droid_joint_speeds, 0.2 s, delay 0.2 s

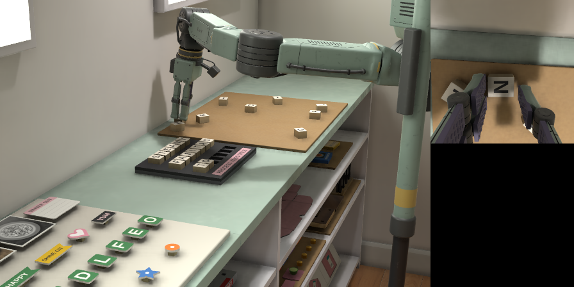R joints -71 95 87 85 91 88 127, 764 293 48, 12 9 -99, 63 -78 1, 35. Torso joints 554. Base. Camera -855 1239 547, 80 -52 -30, -54 -84 0

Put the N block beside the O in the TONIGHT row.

[0.00, -0.01, 0.01, 0.00, 0.01, 0.00, -0.01, 0.99, 0.000, 0.000, 0.000, 0.00]
